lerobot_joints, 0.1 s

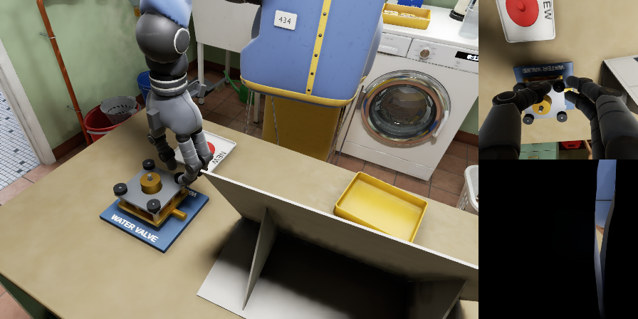R joints 120 31 -113 115 -73 20 98, 684 -112 107, 0 0 -100, 28 96 0, 25, tips 0 -24 176, 15 23 178, -15 23 178. Torso joints 581. Camera 1090 161 552, -71 -25 -66, -36 93 3
{"j1.pos": 120.1, "j2.pos": 31.1, "j3.pos": -113.0, "j4.pos": 114.8, "j5.pos": -73.3, "j6.pos": 20.2, "j7.pos": 97.8, "grip.pos": 17, "thumb_x.pos": 0.0, "thumb_y.pos": -24.5, "thumb_z.pos": 176.2, "index_x.pos": 15.2, "index_y.pos": 23.3, "index_z.pos": 178.0, "middle_x.pos": -15.2, "middle_y.pos": 23.2, "middle_z.pos": 177.8, "t1.pos": 581.3}

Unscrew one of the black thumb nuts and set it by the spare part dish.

{"j1.pos": 118.8, "j2.pos": 31.1, "j3.pos": -111.7, "j4.pos": 114.6, "j5.pos": -74.8, "j6.pos": 19.7, "j7.pos": 121.7, "grip.pos": 16, "thumb_x.pos": 0.0, "thumb_y.pos": -23.7, "thumb_z.pos": 176.1, "index_x.pos": 15.2, "index_y.pos": 22.9, "index_z.pos": 177.9, "middle_x.pos": -15.2, "middle_y.pos": 23.3, "middle_z.pos": 177.7, "t1.pos": 581.0}
